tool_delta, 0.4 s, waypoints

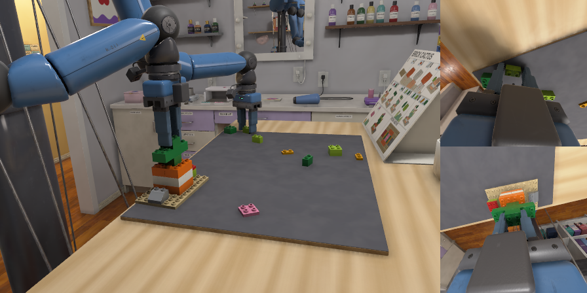R -115 189 695, 0 100 -1, -38 -1 -92, 30. L 82 292 1161, 0 100 0, 64 0 -77, 41. Base. Camera 321, -1 29 96, 100 5 0

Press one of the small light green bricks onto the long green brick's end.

R499500501501500500513 L500499500500500502460 B500499500
